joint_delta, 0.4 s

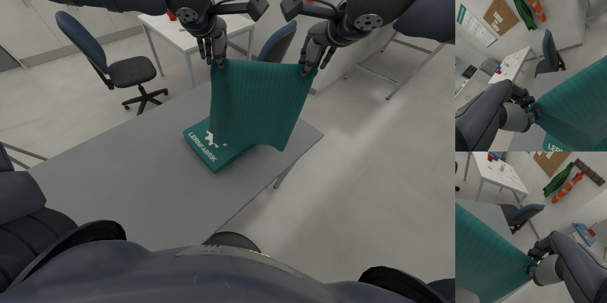R joints 120 41 -100 114 71 -77 77, 545 -124 1236, 13 -1 -99, 99 0 13, 3, tips 14 40 123, 21 59 126, 4 58 125, -12 54 123, -27 54 109. L joints 130 34 -113 113 75 -68 82, 548 98 1234, 14 1 -99, -99 1 -14, 2, tips 22 -43 123, 23 -62 127, 4 -58 125, -13 -53 122, -27 -55 110. Torso joints 782. Base. Head 8 57. Camera 119 10 1479, 53 8 -84, 15 -99 0

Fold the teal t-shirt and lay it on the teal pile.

R495473494472482480539497t505528487i500481492m501492496r500498498l500501500 L470501499454456548458498t498474487i497521492m500507497r500500500l500500500 B500500500
